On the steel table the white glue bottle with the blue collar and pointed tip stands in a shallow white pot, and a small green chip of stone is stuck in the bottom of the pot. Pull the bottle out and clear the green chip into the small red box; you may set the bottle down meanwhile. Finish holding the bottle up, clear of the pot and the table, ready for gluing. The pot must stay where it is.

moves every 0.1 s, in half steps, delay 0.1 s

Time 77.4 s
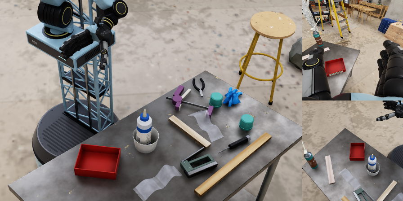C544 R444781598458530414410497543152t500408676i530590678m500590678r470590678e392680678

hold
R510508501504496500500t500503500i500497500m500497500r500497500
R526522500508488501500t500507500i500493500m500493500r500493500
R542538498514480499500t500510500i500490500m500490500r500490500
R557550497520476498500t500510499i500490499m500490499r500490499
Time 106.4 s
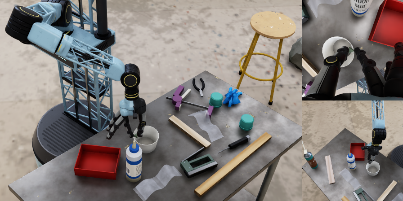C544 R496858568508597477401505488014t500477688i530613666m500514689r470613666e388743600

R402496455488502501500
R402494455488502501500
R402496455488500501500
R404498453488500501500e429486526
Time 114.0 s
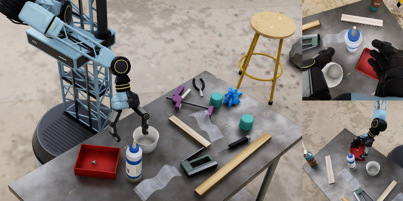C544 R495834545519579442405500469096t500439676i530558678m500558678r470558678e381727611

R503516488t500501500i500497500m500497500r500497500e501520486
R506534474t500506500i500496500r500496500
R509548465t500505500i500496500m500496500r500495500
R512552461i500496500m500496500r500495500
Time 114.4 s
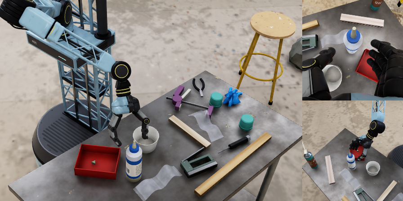C544 R495839541519579442405500469091t500441676i530556678m500556678r470556678e382731608

R511554463t500502500i500496500m500496500r500495500
R510552461i500496500m500496500
R509544467t500503500i500497500m500497500
R506534476t500504500
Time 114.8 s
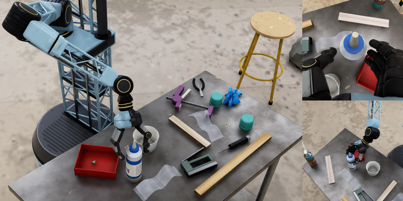C544 R498851533519579442405500469085t500444676i530551678m500551678r470551678e386741602

R503518488
Rt500501500i500498500m500498500r500498500
Rt500507499i500495499m500495499r500495499
Rt500500499i500500499m500500499r500500499
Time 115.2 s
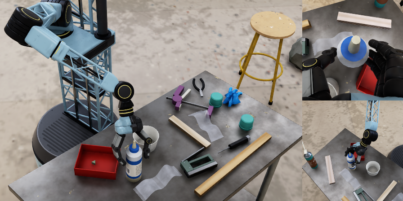C544 R499854530519579442405500469080t500447676i530550678m500550678r470550678e388745600

Rt500500499i500499500m500499500r500499500
Rt500502500i500497500m500497500r500497500
Rt500505500i500495500m500495500r500495500
Ri500495500m500495500r500495500
Rt500505500i500495500m500495500r500495500
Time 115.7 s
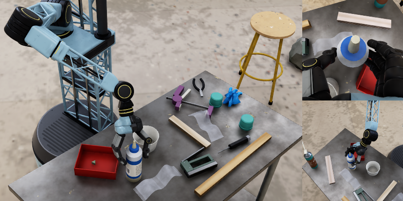C544 R499854530519579442405500469073t500450676i530546678m500546678r470546678e388745600

Rt500505500i500495500m500495500r500495500
Rt500505500i500495500m500495500r500495500
Rt500505500i500495500m500495500r500495500
Rt500505500i500495500m500500501r500495500
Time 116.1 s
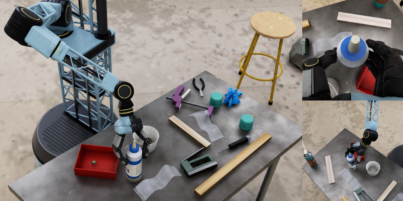C544 R499854530519579442405500469062t500455676i530540678m500540678r470540678e388745600

Rt500499500i500495500m500501500r500495500
Rt500499500i500495500r500495500
Ri500495500r500496500
Ri500495500r500500501
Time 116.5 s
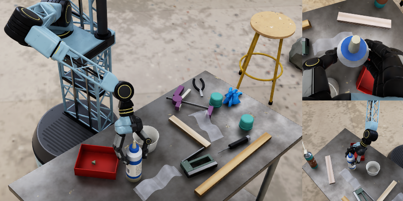C544 R499854530519579442405500469062t500456676i530535678m500541678r470535678e388745600

Ri500495500r500501500
Ri500495500
Rt500504500i500499500m500498500r500497500
Rt500514497i500495498m500493499r500492498
Rt500523495i500490497m500488498r500488497
R500496500t500525494i500488497m500488498r500487497
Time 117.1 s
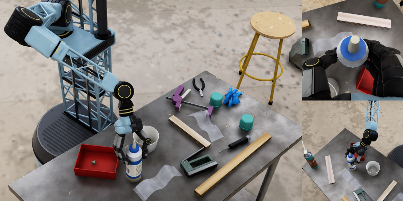C544 R499854530519579442405500469059t500458676i530529678m500539678r470533678e388745600

R500478504t500525494i500487497m500487498r500486497
R499454506502500500500m500486498e491476513
R497428510m500486497e486462521
R495412512e485454527
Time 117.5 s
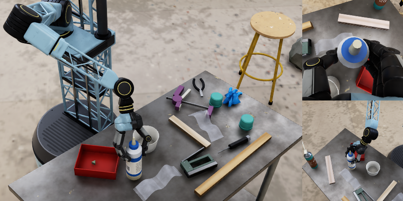C544 R499848531519580442405500469057t500459676i530529678m500539678r470532678e387742601

R497408514502500500500
R497408512
R497410512502500500500
R497416512
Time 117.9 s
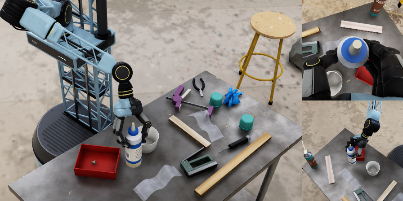C544 R498829533519580443405500469057t500459676i530529678m500539678r470532678e383732607

R495432508502500502500
R497452506
R500476504
hold
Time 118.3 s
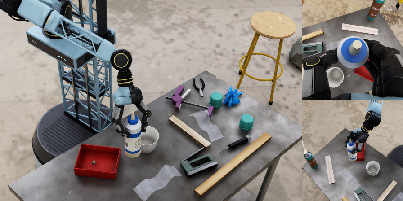C544 R497817535518581444405500469057t500459676i530529678m500539678r470532678e382725612

hold
hold
hold
hold
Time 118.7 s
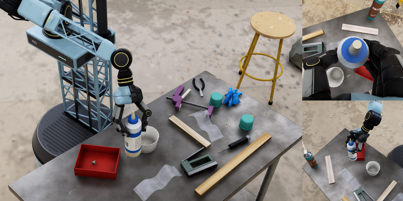C544 R497817535518581444405500469057t500459676i530529678m500539678r470532678e382725613

hold
hold
hold
hold
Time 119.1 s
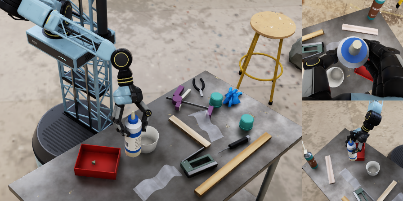C544 R497817535518581444405500469057t500459676i530529678m500539678r470532678e382725613

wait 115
Ri500487496m500485496
done
